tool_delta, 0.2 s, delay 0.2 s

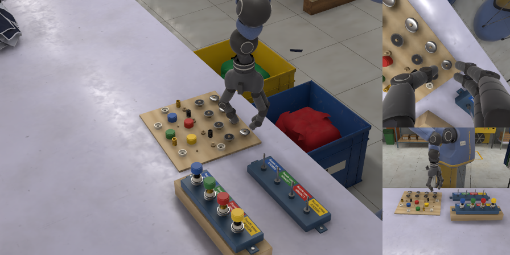R 106 1156 1485, 1 100 -1, 96 -1 -29, 36, tips 0 -30 177, 15 29 178, -15 29 178. Base. Camera 2124, -3 62 78, 100 4 0

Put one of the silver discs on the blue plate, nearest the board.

R500500503500500500499t500500500i500499499m500499499 B500500500
